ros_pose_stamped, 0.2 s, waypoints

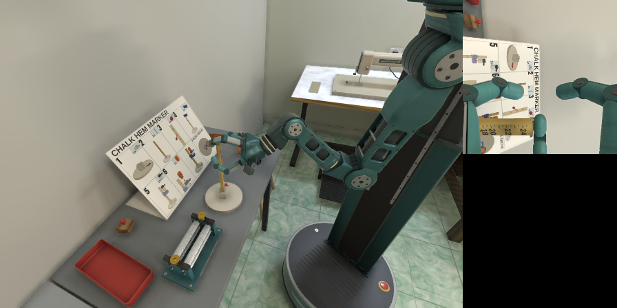R 464 -339 1052, 72 -69 0, -35 -37 86, 47, tips 0 -32 136, 28 16 136, -27 16 136. Base. Camera 716 137 1462, -44 -64 -63, -80 60 -5
pose: {position: {x: 0.4636, y: -0.3389, z: 1.0522}, orientation: {x: 0.701, y: 0.096, z: 0.438, w: 0.554}}
gripper: {position: 0.0466}
thumb: {thumb_x: 0.0000, thumb_y: -0.0317, thumb_z: 0.1365}
index: {index_x: 0.0275, index_y: 0.0159, index_z: 0.1364}
middle: {middle_x: -0.0271, middle_y: 0.0157, middle_z: 0.1359}
base: {forward: 0.0000, left: 0.0000, turn_left: 0.000}

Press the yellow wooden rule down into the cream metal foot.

pose: {position: {x: 0.4631, y: -0.3387, z: 1.0548}, orientation: {x: 0.700, y: 0.093, z: 0.442, w: 0.554}}
index: {index_x: 0.0277, index_y: 0.0157, index_z: 0.1364}
middle: {middle_x: -0.0268, middle_y: 0.0161, middle_z: 0.1356}
